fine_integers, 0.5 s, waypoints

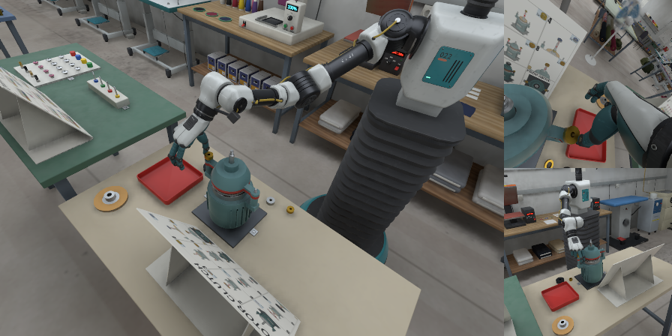R 583 -569 221, 0 0 -100, 93 -37 0, 75, tips 9 -2 123, 24 88 125, 6 89 125, -10 40 66, -21 39 60. Base. Camera 1013 -184 770, -64 -28 -71, -47 88 8
58333,-56876,22091,26015,17594,22,7535,880,-217,12316,2407,8785,12519,575,8850,12478,-983,4013,6581,-2144,3876,5969,0,0,0

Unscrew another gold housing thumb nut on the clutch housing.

58675,-54299,22152,25980,17568,57,6450,1734,854,12444,2406,8804,12518,573,8868,12480,-989,4017,6577,-2120,3871,5976,47,-17,15
